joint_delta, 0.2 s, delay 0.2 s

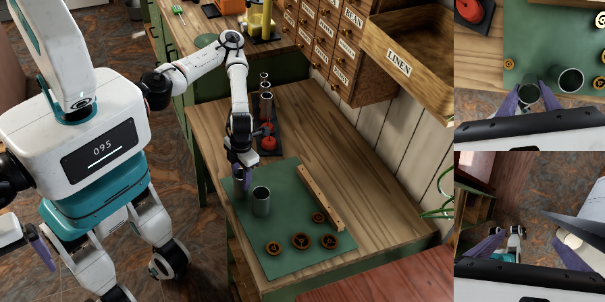R joints -2 123 34 117 -45 99 -125, 300 -310 396, -1 0 -100, -22 -97 0, 128. L joints 72 95 -90 136 -103 76 -58, 269 368 85, 0 0 -100, 98 -20 0, 50. Torso joints 314. Base. Camera 852 -265 1128, -49 48 -72, 71 70 -2

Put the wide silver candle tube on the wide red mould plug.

L547520574518588583486491 B500500500
